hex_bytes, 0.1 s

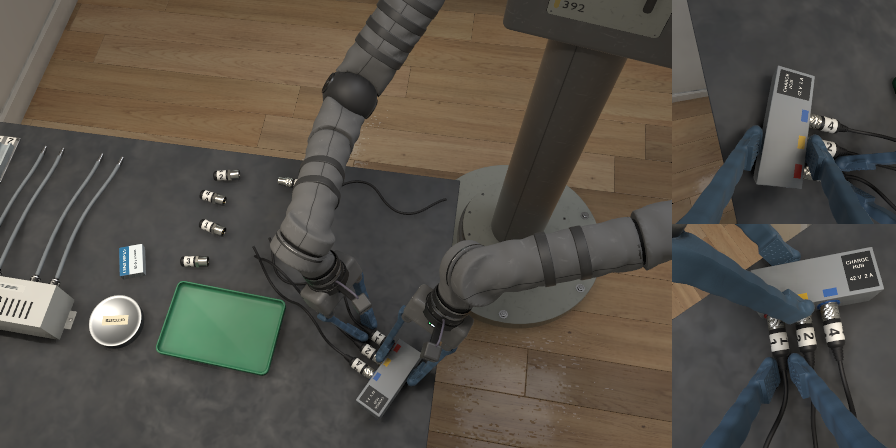R -32 1150 357, 33 90 -27, -61 -1 -79, 11. L 29 1134 287, -43 85 -31, -80 -19 57, 49. Camera 1167, -6 90 44, 100 7 0

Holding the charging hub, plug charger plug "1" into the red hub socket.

80D80C7FA8177C67C9FF8800800800800800800AF0
